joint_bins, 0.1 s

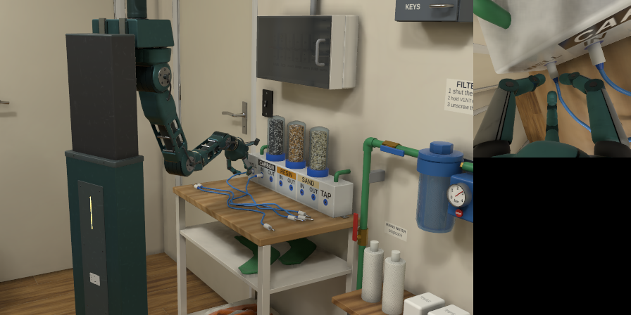R joints -8 19 85 5 -32 170, 667 80 56, 54 4 -84, -82 -22 -53, 29, tips 0 -22 153, 20 11 153, -20 12 153. Torso joints 636. Base. Camera -1213 -1376 662, 76 61 -23, 62 -78 0

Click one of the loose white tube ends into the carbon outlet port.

129 130 133 138 116 116 71 128 124 128 132 130 128 124 130 128 128 128 128 128
